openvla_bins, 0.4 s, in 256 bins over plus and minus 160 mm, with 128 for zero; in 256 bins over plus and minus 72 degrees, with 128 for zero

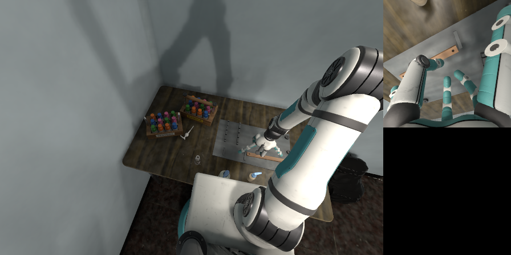R 384 120 895, 0 52 86, 8 -85 52, 32, tips 0 -24 147, 113 -37 129, 14 19 147, -14 20 146, -113 -36 129. Base. Camera 923, 0 -52 -86

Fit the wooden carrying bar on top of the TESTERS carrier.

169 154 142 128 133 137 52 128 128 128 128 128 128 128 128 128 128 128 128 128 128 128 128 128 128
